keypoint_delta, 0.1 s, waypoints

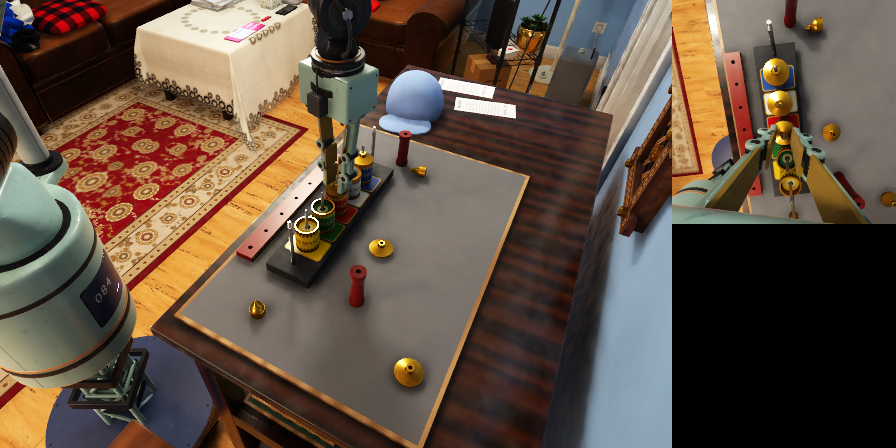R 6 578 710, 0 100 0, 72 0 -70, 28. Camera 707, 0 71 70, 100 0 0

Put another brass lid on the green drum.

R501480499498500502498500501
